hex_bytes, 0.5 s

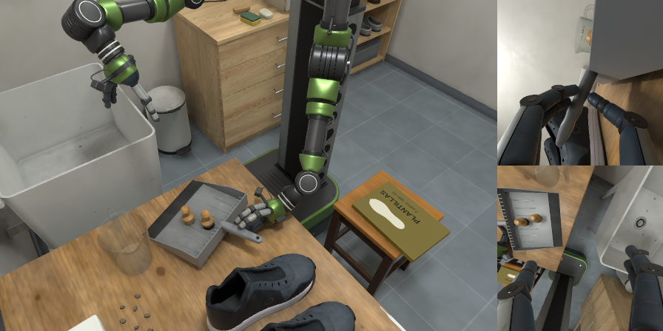R -307 598 764, 0 100 0, -89 0 45, 126, tips 0 -75 146, 12 74 147, -12 74 147. L -26 843 559, -81 -14 -57, -18 98 1, 18, tips 0 20 144, 12 -10 143, -12 -20 147. Camera 918, 0 73 68, 100 0 0

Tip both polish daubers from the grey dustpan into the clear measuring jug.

8008008008008008000008008008008008008008008008007FB87F80E51F58F750A508008C2816800721825800788804
